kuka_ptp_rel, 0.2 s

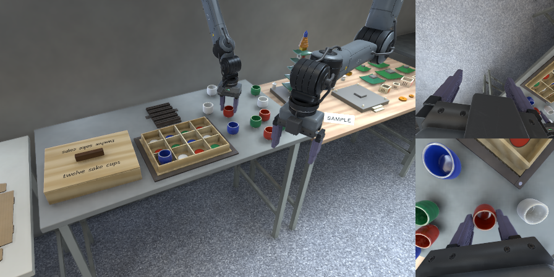R joints -19 43 -60 92 -4 -46 -129, 64 -241 54, 0 0 -100, 34 -94 0, 49. L joints -3 1 -8 101 7 -98 2, 415 207 268, 0 0 -100, 0 -100 0, 94. Torso joints 752. Base. Camera 1028 411 770, -62 -50 -61, -62 78 0

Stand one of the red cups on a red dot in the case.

R: PTP_REL {A1 -1.37, A2 3.76, A3 0.93, A4 7.23, A5 -1.32, A6 -3.41, A7 2.00}
R: GRIP(39.5)
